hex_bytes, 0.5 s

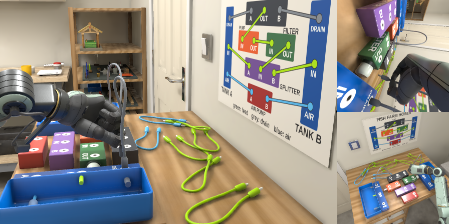R -97 270 780, 85 53 -2, 4 -3 100, 0, tips 23 45 129, 25 62 131, 8 53 76, -13 50 68. Base. Camera 371, 0 25 97, 100 0 0

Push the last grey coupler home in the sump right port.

71CB50748824720715FFF800800800800800800800800800800800800800800800
